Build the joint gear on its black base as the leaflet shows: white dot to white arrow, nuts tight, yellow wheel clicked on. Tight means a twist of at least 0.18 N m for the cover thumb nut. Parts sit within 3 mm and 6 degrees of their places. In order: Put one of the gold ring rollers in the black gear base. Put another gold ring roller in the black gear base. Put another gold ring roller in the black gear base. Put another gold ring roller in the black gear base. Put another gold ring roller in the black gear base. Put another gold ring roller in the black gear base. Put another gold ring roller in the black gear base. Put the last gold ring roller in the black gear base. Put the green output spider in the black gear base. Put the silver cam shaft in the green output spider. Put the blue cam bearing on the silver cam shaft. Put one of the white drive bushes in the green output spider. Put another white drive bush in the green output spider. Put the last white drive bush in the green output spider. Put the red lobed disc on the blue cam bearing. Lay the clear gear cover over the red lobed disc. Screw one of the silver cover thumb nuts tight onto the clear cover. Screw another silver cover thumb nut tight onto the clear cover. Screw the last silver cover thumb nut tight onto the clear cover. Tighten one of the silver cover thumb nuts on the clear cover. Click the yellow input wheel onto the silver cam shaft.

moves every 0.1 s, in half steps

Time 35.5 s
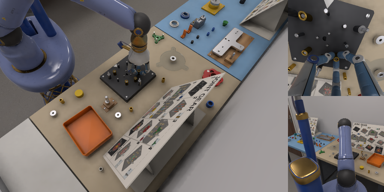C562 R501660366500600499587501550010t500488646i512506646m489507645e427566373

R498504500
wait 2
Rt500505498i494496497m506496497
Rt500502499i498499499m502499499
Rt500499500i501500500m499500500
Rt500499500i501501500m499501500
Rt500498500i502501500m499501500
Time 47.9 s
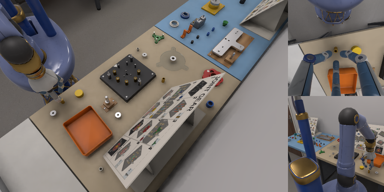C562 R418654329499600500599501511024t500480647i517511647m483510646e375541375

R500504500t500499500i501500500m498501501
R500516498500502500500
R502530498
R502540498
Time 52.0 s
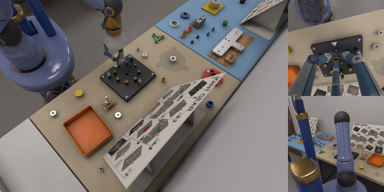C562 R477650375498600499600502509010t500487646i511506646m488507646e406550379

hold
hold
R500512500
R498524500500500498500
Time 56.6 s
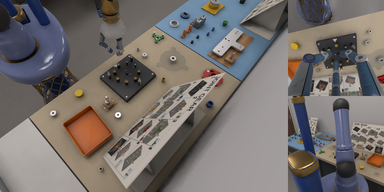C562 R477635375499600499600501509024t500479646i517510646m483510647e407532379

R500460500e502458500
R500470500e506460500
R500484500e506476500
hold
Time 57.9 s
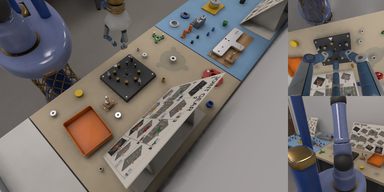C562 R483630379499600499599501511024t500479646i517510646m483510647e413525382

B504529509
B505535510
B506540512
B506543514
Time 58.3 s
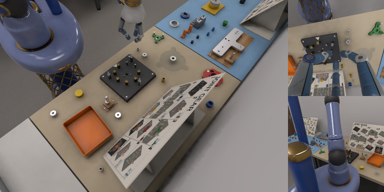C562 R497630390499600499599501514024t500479646i517510646m483510647e426525390

B506546515
B506550515
B507552516
B507553517
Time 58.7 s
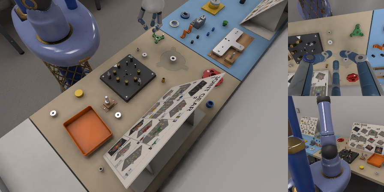C562 R516630407499600499598501519024t500479646i517510646m483510647e445525403

B507554517
B507555517
B507555517
B507553516
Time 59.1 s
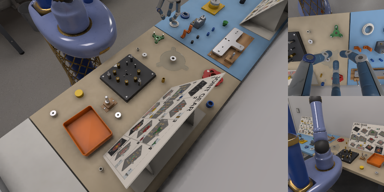C562 R534630423499600499597501523024t500479646i517510646m483510647e465525418

B507551515
B506549515
B506546515
B506542513
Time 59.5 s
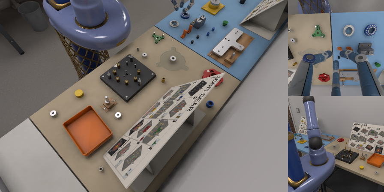C562 R553630443499600498596501528024t500479646i517510646m483510647e483525433

B505538512
B504533510
B504528509
B504523507
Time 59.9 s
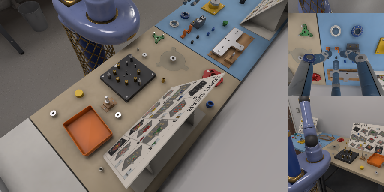C562 R564630455499600498595501531024t500479646i517510646m483510647e494525443

B503518505
B501512504
hold
hold
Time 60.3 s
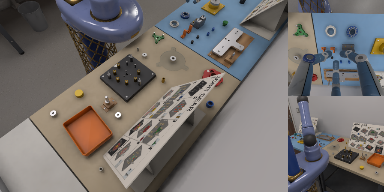C562 R567630459499600498595501532024t500479646i517510646m483510647e499525447

hold
hold
hold
hold
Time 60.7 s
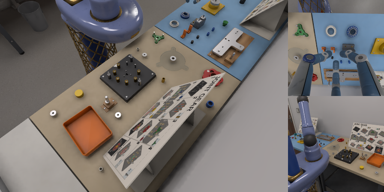C562 R567630458499600499595501532024t500479646i517510646m483510647e499525447

R493502480t500499500i501501500m499501500
R485506457
R475510434
R470512420
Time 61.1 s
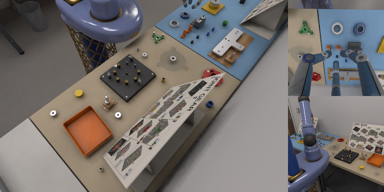C562 R563631448500600499595501532026t500479646i518511646m482511647e496524444

R468514410
R465516404500498500500
R463516402
R465516402
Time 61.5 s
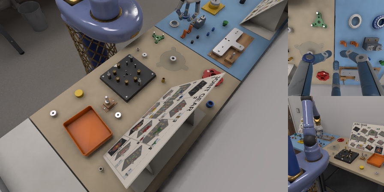C562 R555635428500600499595500533027t500479646i518511646m482511647e493522438

R465518404500500500500
R465518404
R465518402500498500500
R465518402
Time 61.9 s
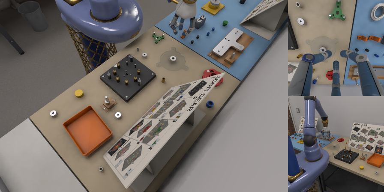C562 R548639407500600500594500533027t500479646i518511646m482511647e492522430

R465520404
R465520404500500500500
R465522404
R465522404
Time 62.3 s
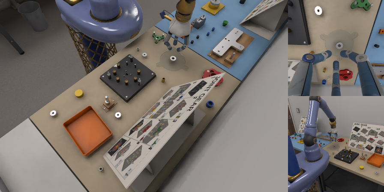C562 R542643389500600500594500534027t500479646i518511646m482511647e493524421

R465524404
R467526406498498498500
R468528412e511524453
R473530424500500500500
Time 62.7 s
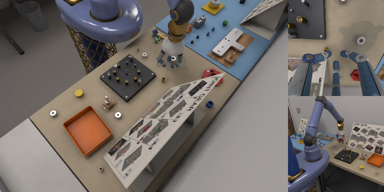C562 R534649367500600500594500535027t500479646i518511646m482511647e494529410

R480528445
R487526463
R493516482
hold
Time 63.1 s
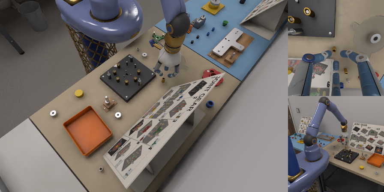C562 R532654360500600501594500534027t500479646i518511646m482511647e496533404

hold
hold
R498516496
R494532494
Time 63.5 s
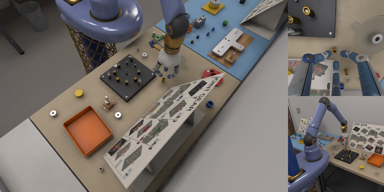C562 R531656359500600500594500534027t500479646i518511646m482511647e496534403

R494540494
R496540496
R500536498
R500528500
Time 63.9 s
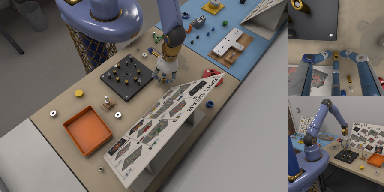C562 R531664359500600500594500534027t500479646i518511646m482511647e499538399

R500516502
hold
R500500500
hold
Rt500502500i498499500m502498500
Rt500505500i496498500m504497500
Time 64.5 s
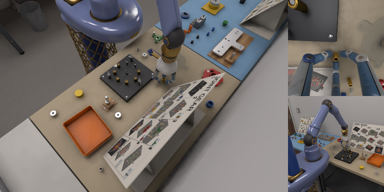C562 R531666359500600500594500534026t500479646i518511646m482510647e499539398

Rm504497500
Rt500505500i496497500m505498500
Rt500505500i496497500m505498500
Rt500504500i496497500m504498500
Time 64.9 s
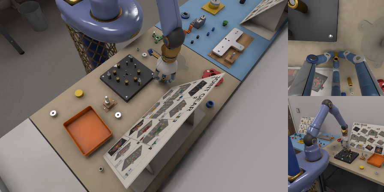C562 R531666359500600500594500534013t500486647i513507647m488508647e499539398

Rt500502499i496498498m504497498
Rt500505497i493496496m508495495
Rt500506496i492495495m509494494
Rt500507497m509496495
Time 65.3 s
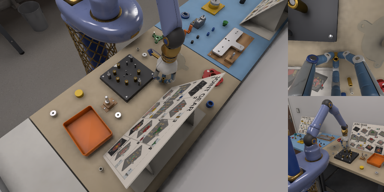C562 R531666359500600500594500534010t500486646i512506646m489506646e499539398

hold
hold
R492478505500498500500i492496496
R481458509m508495495
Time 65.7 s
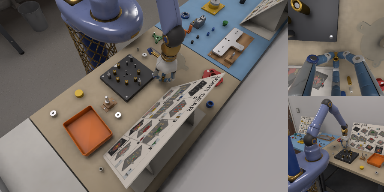C562 R530663359500600500594500535010t500487646i512507646m489506646e499538399

R453446521500496500500t500507496i492495495
R430446533500494500500m509495495
R417448542500492500500
R409454545502492502500
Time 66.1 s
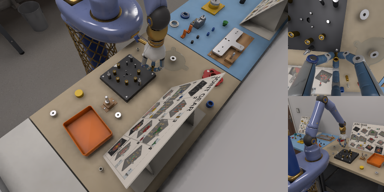C562 R517653365501600499592500538010t500487646i511507645m489506646e487527407

R409464545502492502500
R415474542502494502500
R434490533502496502500
R455504521502496502500
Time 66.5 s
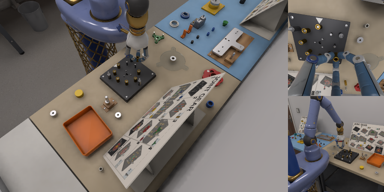C562 R500647374501600500591500542010t500487646i511507645m489506646e475520416

R477510512
R490510505
R498506500500500502500
hold
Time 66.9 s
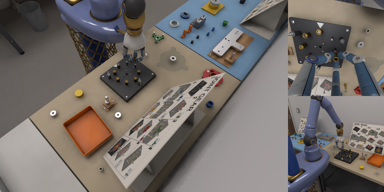C562 R497649375499600501590500544010t500487646i511507645m489506646e475520415

hold
hold
R500514498498500500500
R500526496496500500500
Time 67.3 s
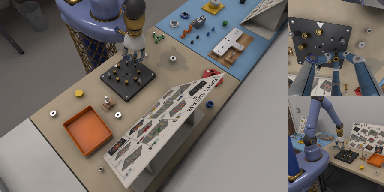C562 R497650375499600500590501544010t500487646i511507645m489506646e475520414

R500528496496500500500
R500522500
R500520502
R500524500i493494496m509496495
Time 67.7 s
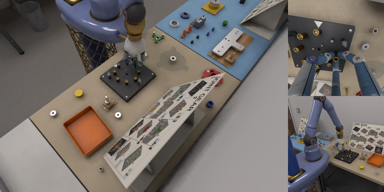C562 R497657374499600498590501544010t500487646i511507645m489506646e478523411

R500526500
R500522500
R500512500
hold
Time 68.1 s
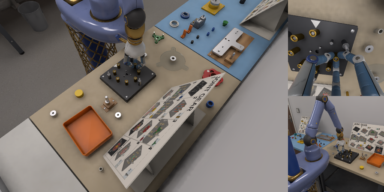C562 R497661374499600498590501544010t500487646i512506646m489507646e480525407

hold
Rt500505498i494496497m506496497
R500500500t500502499i498499499m502499499
Rt500499500i501500500m499500500
Rt500499500i501501500m499501500
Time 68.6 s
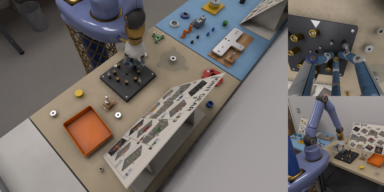C562 R497661374499600498590501544013t500485646i513507646m488507646e480525407

Rt500498500i502501500m499501500
Rt500498500i502501500m498501500
Rt500497500i503501500m497502500
Rt500497500i503501500m497502500
Rt500497500i502502500m497502500
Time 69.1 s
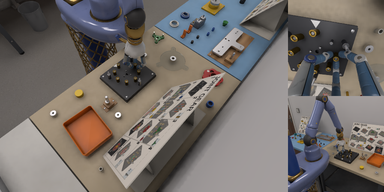C562 R497661374499600498590501544019t500482646i516508646m485509646e480525407

hold
Ri501502501
Rm499500501
Rt500499501
Rm499500500
hold
R500496500
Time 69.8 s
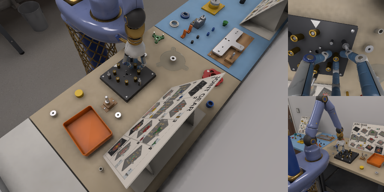C562 R497660374499600498590501544025t500479647i517510647m482510646e480525407

R500478500
R506460498500502500500
R535460489500508500500
R567470481498514500500
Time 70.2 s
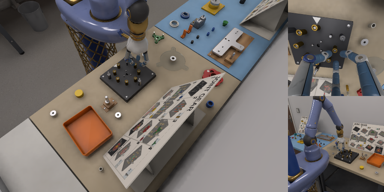C562 R499654374499600498591501541025t500479647i517510647m482510646e479522412

R593482477498520500500e545512509
R603490477498526498500e556520502
R607496476498534498500
R607498476498540498500
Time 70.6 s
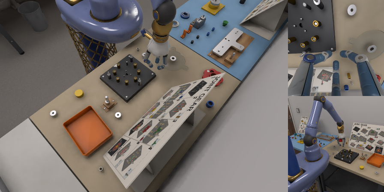C562 R523651368499600497598502519025t500479647i517510647m482510646e490526412

R606500472498546498500
R606502468498550498500
R603504461498556498500
R597504457498560498500
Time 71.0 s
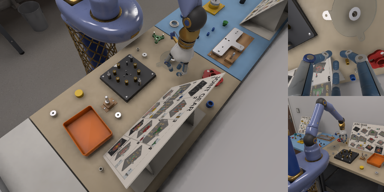C562 R546651361498600497598502481025t500479647i517510647m482510646e504535411

R587506450498558498500
R572508447498552498500
R551512450498542498500
R531514464498530498500
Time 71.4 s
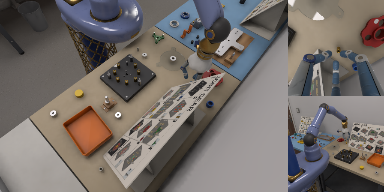C562 R560653351496600497585502448025t500479647i517510647m482510646e516548406

R513510479498516498500
R503502492
hold
hold
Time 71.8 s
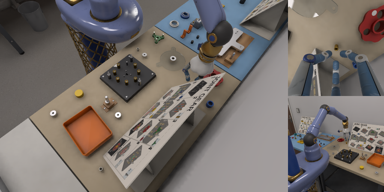C562 R561654349497600496583501444025t500479647i517510647m482510646e517551405

R500516504t500499500i501500500
R501530508
R501538508
R500538504
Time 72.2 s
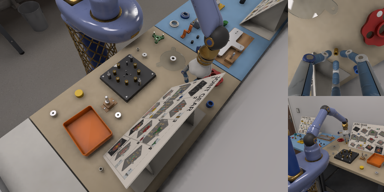C562 R561660351497600497583501444026t500478647i518510647m482510646e518553405

R500534500
R500526500
R498516500
hold
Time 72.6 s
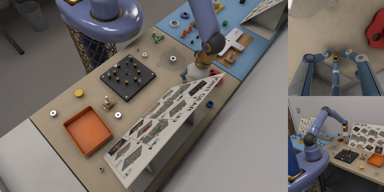C562 R561665351497600496583500444026t500478647i518510647m482510646e520556403

hold
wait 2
Rt500504500i497498500m502499501
Rt500506500i495497500m504498501
Rt500506500m504498500
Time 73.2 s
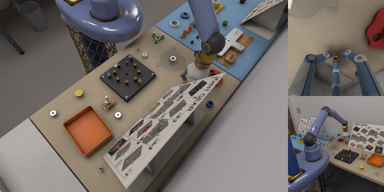C562 R561665351497600496583500444019t500483647i515509647m484509647e520556403

Rt500506500i495497500m506497500
Rt500503499i496498498m505497498
Rt500506497i492495496m509495496
Rt500508496i490494495m510494495
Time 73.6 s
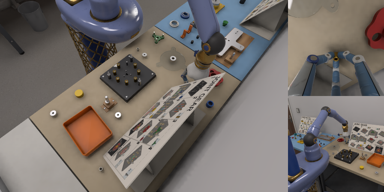C562 R561665351497600496583500444011t500487646i512506646m489507646e520556403

hold
hold
R498478502i491495495m509495495
R494456506502502500500
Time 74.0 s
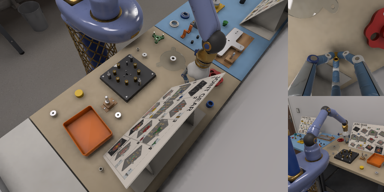C562 R561662351497600496583500444010t500487646i512506646m489506646e519555404

R477438518502504500500i490495495
R458434527500506500500
R439438540500508502500e461430547
R427446549500510502500
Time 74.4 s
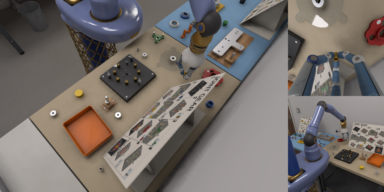C562 R551649358497600497580500440010t500487646i511506646m489506646e512542410

R420456554500510502500
R414462554502512502500
R412470554502512504500
R411474550502512504500
